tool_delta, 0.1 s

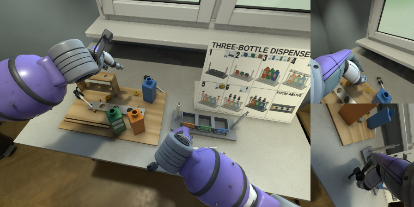R 120 530 175, 52 85 -13, -10 21 97, 14, tips 15 27 124, 15 67 125, 6 44 63, -10 42 57. L -134 330 406, 47 77 43, 67 0 -74, 7, tips 15 -31 124, 16 -63 126, 6 -44 74, -10 -40 66. Base. Head 3 54. Camera 573, 0 81 58, 100 0 0

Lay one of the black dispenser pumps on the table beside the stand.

R501500502500500500486t501516496i502485496m500500500r500500500 L500500500500500500499t500501500i500500500m500500500r500500500 E500499
